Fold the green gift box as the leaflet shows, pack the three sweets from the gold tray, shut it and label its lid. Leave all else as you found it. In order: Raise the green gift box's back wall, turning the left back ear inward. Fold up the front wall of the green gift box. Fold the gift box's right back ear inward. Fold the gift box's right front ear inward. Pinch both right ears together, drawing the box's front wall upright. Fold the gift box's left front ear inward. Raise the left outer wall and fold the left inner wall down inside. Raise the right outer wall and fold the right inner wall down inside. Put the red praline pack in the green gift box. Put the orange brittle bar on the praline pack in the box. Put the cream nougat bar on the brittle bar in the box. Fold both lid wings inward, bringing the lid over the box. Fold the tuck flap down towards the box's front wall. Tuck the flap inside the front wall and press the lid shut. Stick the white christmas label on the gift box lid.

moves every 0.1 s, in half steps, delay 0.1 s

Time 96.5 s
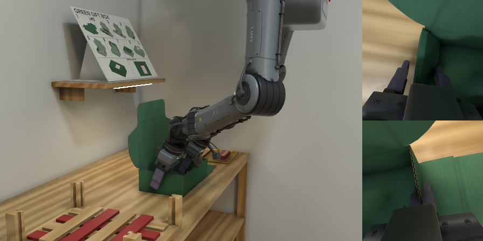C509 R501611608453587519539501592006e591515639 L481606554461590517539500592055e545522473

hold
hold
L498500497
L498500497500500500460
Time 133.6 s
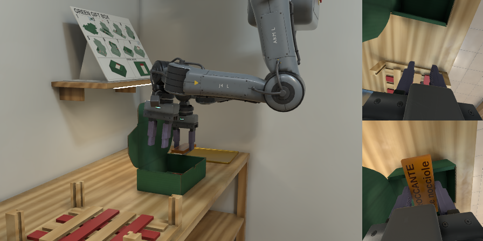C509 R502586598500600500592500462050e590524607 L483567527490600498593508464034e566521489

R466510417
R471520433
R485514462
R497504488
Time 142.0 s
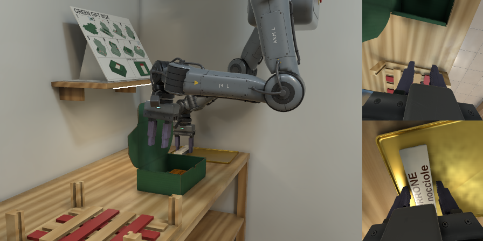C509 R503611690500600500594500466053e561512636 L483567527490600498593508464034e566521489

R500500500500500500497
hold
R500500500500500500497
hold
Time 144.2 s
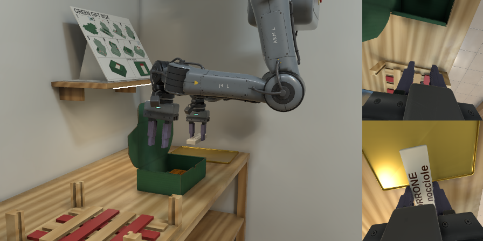C509 R518590660500600501594500465041e591524608 L483567527490600498593508464034e566521489

R492488396497504499500
R488488396
R481490398500502500500
R474492400
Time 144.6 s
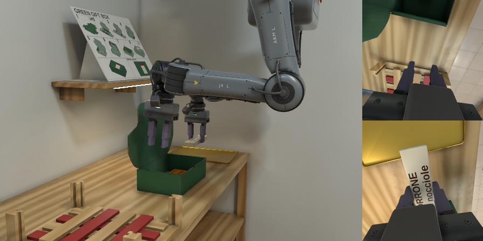C509 R516588637500600500593500463041e599523605 L483567527490600498593508464034e566521489

R466496403
R459498403
R457498404
R459498403
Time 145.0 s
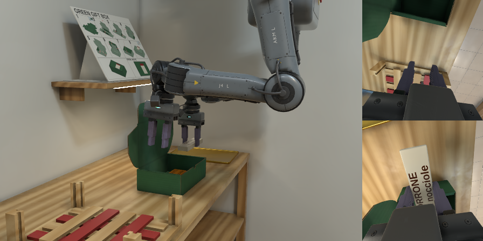C509 R509587615500600501593500462041e597523608 L483567527490600498593508464034e566521489

R459496403
R459498403
R461500406
R465510416
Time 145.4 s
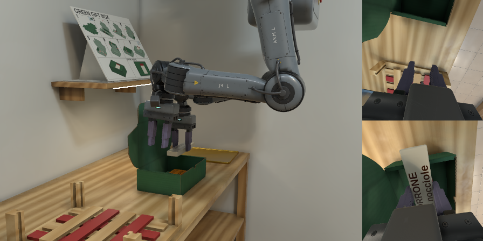C509 R500586593500600501593500462041e587523606 L483567527490600498593508464034e566521489

R471518433e465496472
R485514462e483498485
R495504489
hold
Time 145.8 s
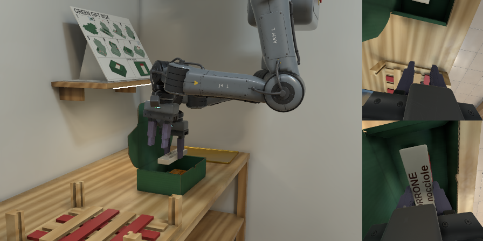C509 R494589579500600501593500462041e579523601 L483567527490599498593508464034e566521489

hold
R500526500
R500550500
R502552499
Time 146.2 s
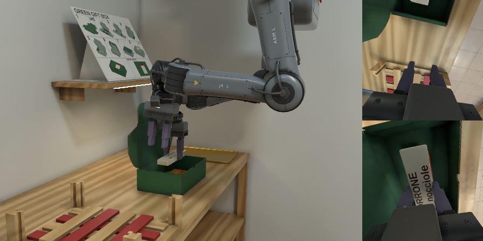C509 R493592579500600500593500462041e579522600 L483567528490600498593508464034e566521489

R501542502
R501532502
R501524502
R500512500
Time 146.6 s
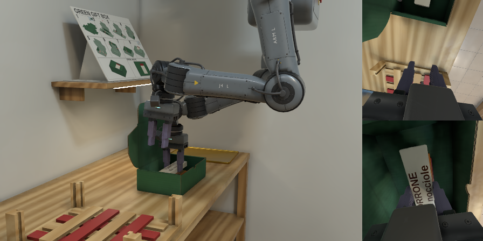C509 R494602579500600500593500462041e578522597 L483567527490600498593508464034e566521489

hold
R500500500
hold
R500500500500500500521 L500500500500500500511
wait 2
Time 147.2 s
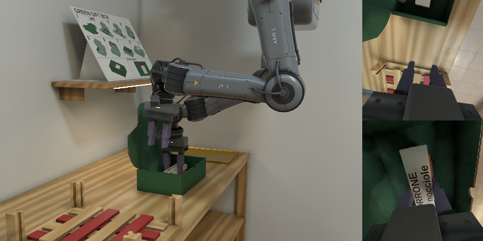C509 R494603579500600500593500462041e577522597 L483567527490600498593508464034e566521489

hold
hold
hold
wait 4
Re499498491
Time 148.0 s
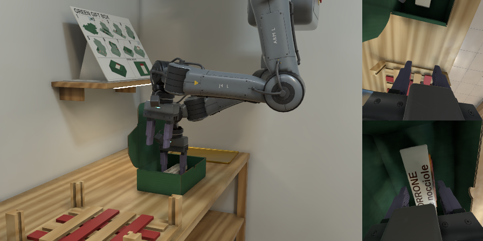C509 R494603579500600500593500462062e577522597 L483567527490600498593508464045e566521489

R500496500
R499470498
R501438502
R502420506
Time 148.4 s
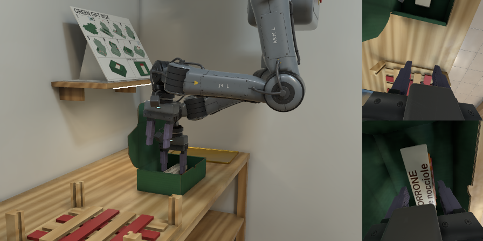C509 R493601579500600500593500462062e578522596 L483567527490600498593508464045e566521489

R505416511
R511414524500498500500
R516418535500492500500
R518446539501468497500
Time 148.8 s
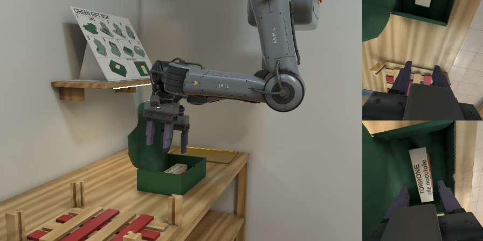C509 R495582582499600500593501463062e581523605 L483567527490600498593508464045e566521489

R518476536502444496500
R521490532502434496500
R521492532503430498500
R521492532503430498500
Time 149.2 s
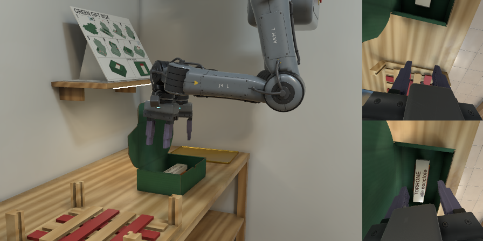C509 R499574589501600501600499498062e585523611 L483567527490600498593508464045e566521489

R519492533503432498500
R518492531503432498500
R518492531503430498500
R521492532504430495500
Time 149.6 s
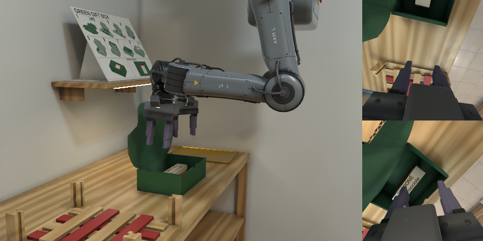C509 R503572596501600504587497549062e591524613 L483567527490600498593508464045e566521489

R520490530504432495500
R518492531503432498500
R516492532502432499500
R515492533502432496500
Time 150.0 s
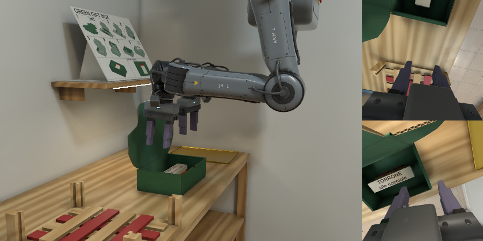C509 R507570603500600507550494587062e597523613 L483567527490600498593508464045e566521489

R510494534502432496500 L496500500
R508494535502430496500 L464498504502502499500
R511494536502430496500 L431498511502502496500
R509492537503432498500 L421498522505502492500
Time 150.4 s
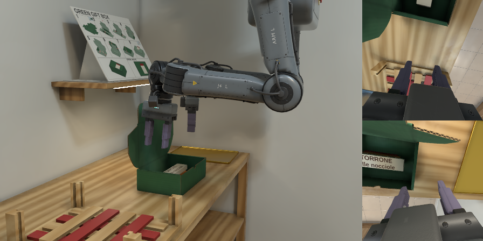C509 R510569611498600508498492600062e601523610 L480567528491600499593508463045e564522491

R508492535505432497500 L434498526507502488500
R510494534504432495500 L444498527507500486500
R510494534502432496500 L445498529507500486500
R510494534502430496500 L447496529505500490500e437494529
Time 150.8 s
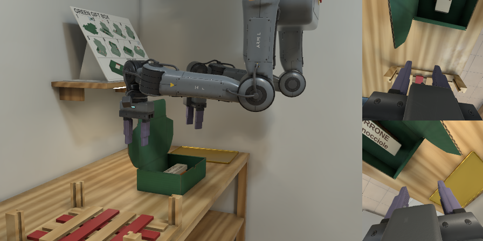C509 R512567619496599509448490585062e603523606 L465567533499600503593502462045e549523507

R510494534502432496500 L455498527
R502496532500440496500 L472500516
R488496529498452497500
R470498527492472495500
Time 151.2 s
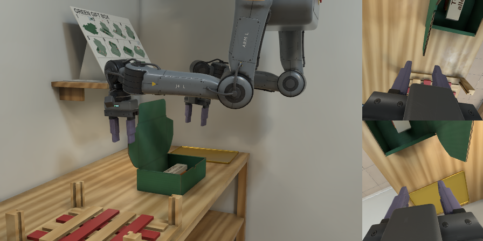C509 R514566627495600507413492549062e600523598 L455566538504600506593498462045e538521511

R453502523485490495500
R440502518482498495500
R440502518485500495500e423494514
R444502517492500498500
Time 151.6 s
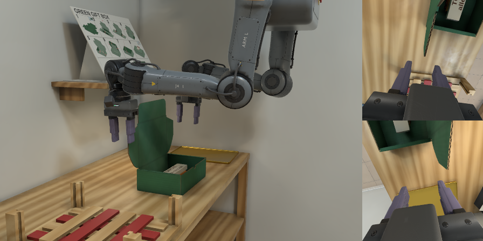C509 R504566631497600497407499538062e583522594 L455566538504600506593498462045e538522511

R453500516499500498500
R470498510
hold
hold
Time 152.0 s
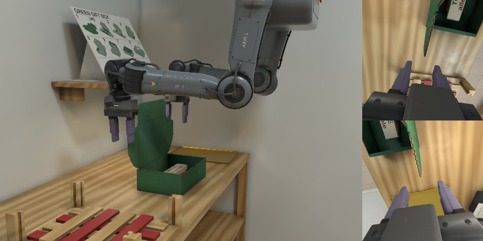C509 R494566635499600493407502538062e573521600 L455566538504600506593499462045e538522511

hold
hold
hold
hold
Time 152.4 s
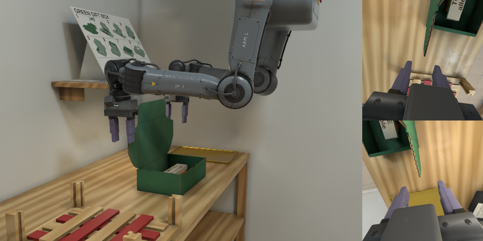C509 R494566635499600493407502538062e574521600 L455566538504600506593498462045e538522511

hold
R493500485 L504500514
R487502473 L510500527
R487502468 L513500532
R488500470 L513500532
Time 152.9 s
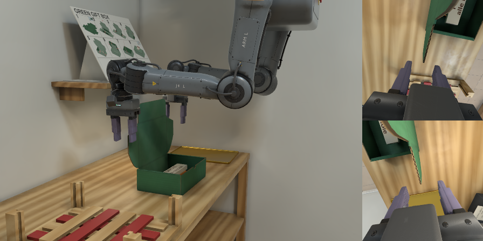C509 R493567631499600493407501538062e574521599 L457566542504600506593498462045e538522511

R487500468 L512500530
R488500470 L511500528
R492500481 L508500516
L503500505
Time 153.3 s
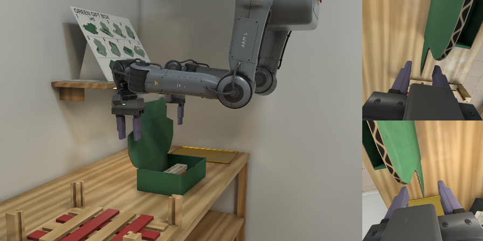C509 R490566624499600493407502538062e573521599 L459566549504600506593498462045e538521511

L500498500501502502500
hold
L500500500500500500500
R500500500498498501460 L500500500500500500460
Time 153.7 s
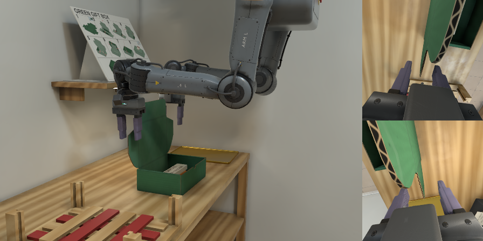C509 R490567624499600493407502538062e573521599 L460566549503600506592499462045e539522511

R500500500498498501460 L498500501500500500460
R500500500500500500460 L500500500500500500460
L500500500
hold
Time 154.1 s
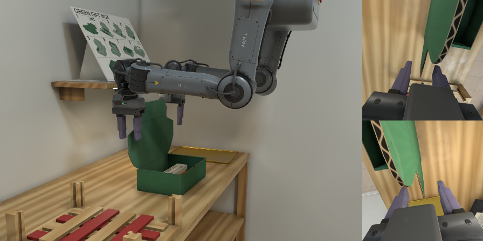C509 R490567624499600493407501537054e573521598 L460566549503600506592499462043e539522511

R500500500500500500460 L500500500500500500465
R500500500500500500468
hold
hold
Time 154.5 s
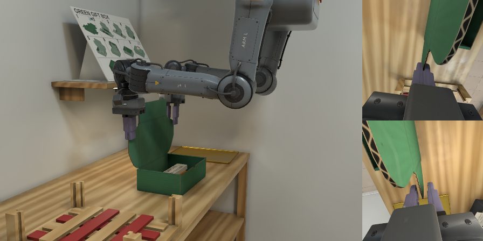C509 R490567624499600493407501537022e573521599 L460566549503600506592499462003e539522511

hold
hold
hold
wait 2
R510500493502522503500 L512500497502480503500
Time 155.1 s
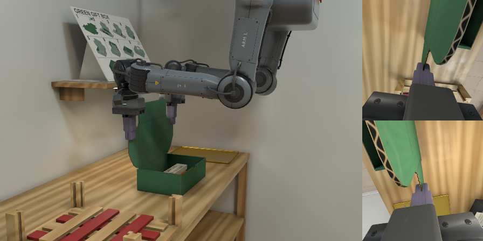C509 R490567624499600493407501537002e573521599 L460566549503600506592499462002e539522511

R523500488503542508500 L524502494504458507500
R530502483502548511500 L533504493505452508500
R526502481501548509500 L532502494505452508500
R521504481501548509500 L529504498507452507500
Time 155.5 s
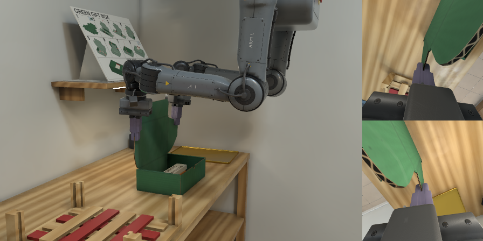C509 R495567622491599496422495562002e583523598 L465566547496600509599505490002e546523505

R522504479499548510500 L531506499507452507500
R521506477499548510500 L530506502509452506500
R518506476498548511500 L530506502509452506500
R518506476498548511500 L529508505512452507500
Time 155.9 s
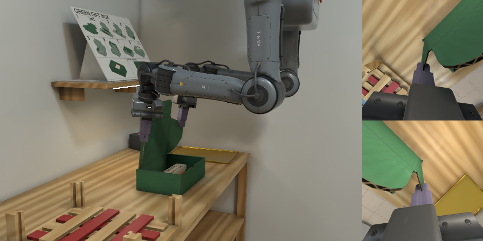C509 R499568617482598501451490586002e596523602 L471567547486598511596510527002e553523494

R515508476498548511500 L528508506512452507500
R514508477496546512500 L527508509510454505500
R510506475494546513500 L524508511513454506500
R510508475494546513500 L524508511515454505500
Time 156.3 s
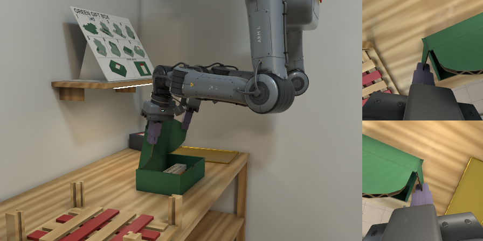C509 R503569612474596507486489598002e606522614 L477569548477596513579511561002e554522478

R507508474492546513500 L522508512515454505500
R505508475493544514500 L521508515515454505500
R504510473492542517500 L520510513518456505500
R505512475493538519500 L520512513518462510500
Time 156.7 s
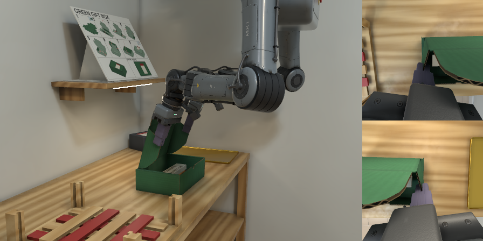C509 R504571607466593513522495597002e607519631 L482571551467593514552505586002e544519465

R507516478495530522500e460480564 L521516510518470512500e436484475
R512522482503516527500e458480553 L521522503517484520500e444482479
R522528486510504530500e467486533 L526528495516496528500e457484485
R524532489513500532500 L522532490513502532500e488494496
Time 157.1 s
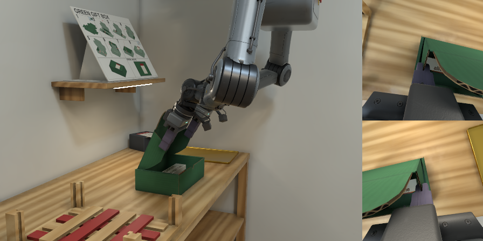C509 R507575603452585520541502591002e599514646 L486575552452586519534498594002e530515458

R521534491513500532500 L521534491512500533500e512504504
R517536494513500532500 L518534491512500533500
R516536495513500532500 L515534493513500532500
R514536496513500532500 L513534494513498532500
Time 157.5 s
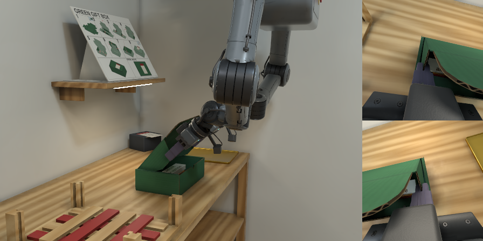C509 R511583601432568528540503592002e598515643 L491583550432568527536498593002e531515459

R511534495512500530500 L511532495512498530500
R508522497508500519500 L506520498509500518500
R503508498 L502506499503500505500
hold
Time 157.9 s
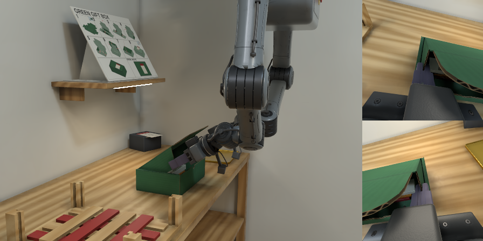C509 R513588601421553532539502592002e600518635 L493588549421553532536498593002e537517463

hold
R499500498500500500514
hold
hold
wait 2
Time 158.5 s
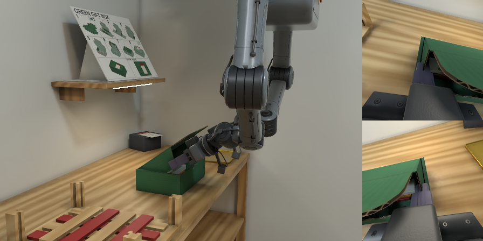C509 R513588601422553532539502592003e600518635 L493588549421553532536498593002e537517463

hold
R500500500e509502496
R504498500e516502495
R512492497e522500493
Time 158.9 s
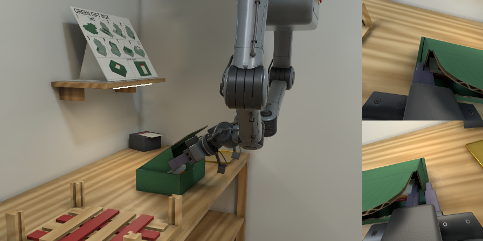C509 R513588600421553532539502592016e600519635 L493588549422553532536498593002e537517463

R525482491499500503500e537498488
R540474491e557494485
R552474526501500502500e573480510
R552474562500500500500e565466549
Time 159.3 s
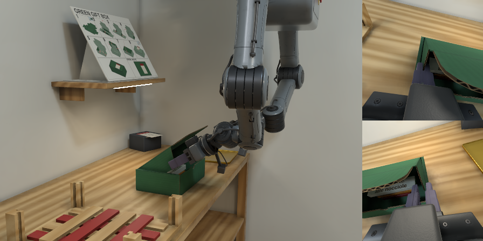C509 R520584599421552532539503592016e609518633 L493588549422553532536498593002e537517463

R533462550493498485500
R510450515486496471500
R500444496483494466500
R498442494483494466500
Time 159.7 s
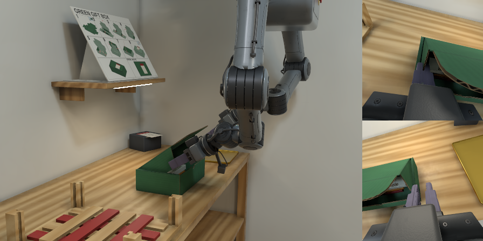C509 R526575607429565526538504592016e619511645 L493588549422553532536498593002e537518463

R502442496483494466500
R501444494483494466500
R502452496486496471500
R501460494488496474500
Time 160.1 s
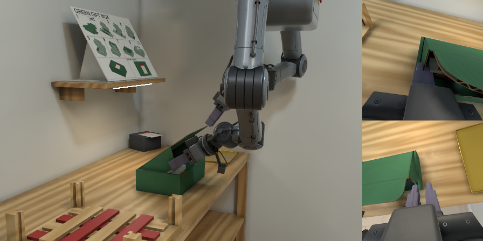C509 R526562606447584514535507593016e617506652 L493588549422553532536498593002e537518462

R500464493488496477500e524498485
R481480474490498480500e511522457
R461506447491500482500
R443516430492500484500
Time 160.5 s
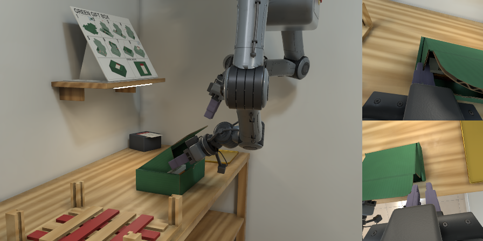C509 R524556602462592506534508594016e618508650 L493588549421553532536497593002e537517463

R443518427492498484500
R453518435493498485500
R466520441492500488500
R482520454495500492500
